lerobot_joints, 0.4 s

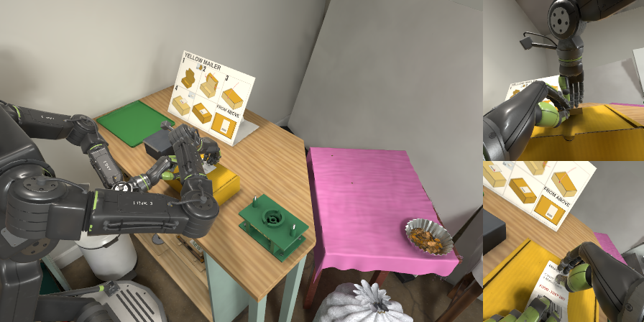R joints 63 31 -75 96 36 -68 65, 560 -71 101, 1 12 -99, 100 6 2, 7, tips 15 36 125, 21 58 125, 4 58 125, -12 58 122, -28 60 109. L joints 53 10 -109 96 -44 -93 132, 481 -73 105, 80 -36 -49, -59 -27 -76, 0, tips 15 -44 124, 24 -54 125, 6 -59 124, -10 -43 56, -22 -42 51. Torso joints 469. Base. Camera 20 -778 883, 54 52 -67, 69 -72 0
{"right_j1.pos": 63.1, "right_j2.pos": 30.6, "right_j3.pos": -74.5, "right_j4.pos": 95.7, "right_j5.pos": 36.5, "right_j6.pos": -68.3, "right_j7.pos": 65.0, "right_grip.pos": 7, "right_thumb_x.pos": 15.2, "right_thumb_y.pos": 36.1, "right_thumb_z.pos": 124.6, "right_index_x.pos": 21.1, "right_index_y.pos": 57.7, "right_index_z.pos": 125.5, "right_middle_x.pos": 3.7, "right_middle_y.pos": 57.8, "right_middle_z.pos": 125.5, "right_ring_x.pos": -12.5, "right_ring_y.pos": 57.7, "right_ring_z.pos": 121.7, "right_little_x.pos": -27.6, "right_little_y.pos": 59.9, "right_little_z.pos": 109.3, "left_j1.pos": 53.4, "left_j2.pos": 10.1, "left_j3.pos": -108.7, "left_j4.pos": 96.2, "left_j5.pos": -43.9, "left_j6.pos": -92.8, "left_j7.pos": 132.2, "left_grip.pos": 0, "left_thumb_x.pos": 14.9, "left_thumb_y.pos": -44.0, "left_thumb_z.pos": 123.5, "left_index_x.pos": 23.7, "left_index_y.pos": -53.5, "left_index_z.pos": 124.8, "left_middle_x.pos": 5.7, "left_middle_y.pos": -59.0, "left_middle_z.pos": 123.7, "left_ring_x.pos": -10.3, "left_ring_y.pos": -42.8, "left_ring_z.pos": 55.8, "left_little_x.pos": -21.8, "left_little_y.pos": -41.8, "left_little_z.pos": 51.1, "t1.pos": 469.3, "forward.pos": 0.0, "left.pos": 0.0, "turn_left.pos": 0.0}

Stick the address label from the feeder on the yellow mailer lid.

{"right_j1.pos": 61.3, "right_j2.pos": 30.0, "right_j3.pos": -75.1, "right_j4.pos": 94.6, "right_j5.pos": 34.6, "right_j6.pos": -66.8, "right_j7.pos": 65.5, "right_grip.pos": 6, "right_thumb_x.pos": 15.3, "right_thumb_y.pos": 36.1, "right_thumb_z.pos": 124.6, "right_index_x.pos": 21.1, "right_index_y.pos": 57.5, "right_index_z.pos": 125.1, "right_middle_x.pos": 3.7, "right_middle_y.pos": 58.0, "right_middle_z.pos": 125.0, "right_ring_x.pos": -12.5, "right_ring_y.pos": 57.5, "right_ring_z.pos": 121.7, "right_little_x.pos": -27.6, "right_little_y.pos": 59.9, "right_little_z.pos": 109.4, "left_j1.pos": 53.4, "left_j2.pos": 10.2, "left_j3.pos": -108.6, "left_j4.pos": 96.2, "left_j5.pos": -43.8, "left_j6.pos": -92.7, "left_j7.pos": 132.2, "left_grip.pos": 0, "left_thumb_x.pos": 16.1, "left_thumb_y.pos": -49.5, "left_thumb_z.pos": 121.8, "left_index_x.pos": 22.6, "left_index_y.pos": -48.8, "left_index_z.pos": 123.2, "left_middle_x.pos": 6.3, "left_middle_y.pos": -57.8, "left_middle_z.pos": 123.2, "left_ring_x.pos": -10.5, "left_ring_y.pos": -42.5, "left_ring_z.pos": 55.9, "left_little_x.pos": -21.3, "left_little_y.pos": -41.8, "left_little_z.pos": 51.1, "t1.pos": 469.3, "forward.pos": 0.0, "left.pos": 0.0, "turn_left.pos": 0.0}
